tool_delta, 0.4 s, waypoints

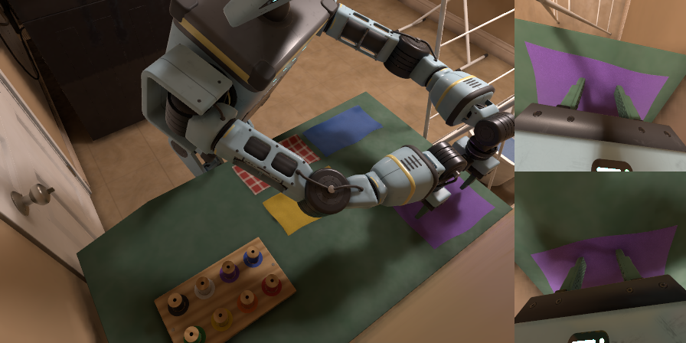R 435 826 472, 1 100 0, -53 0 85, 55. L 589 817 563, 0 100 -1, 51 -1 -86, 54. Base. Camera 1645, 0 81 58, 100 0 0

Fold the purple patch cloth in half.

R500500511500500500500 L500500501
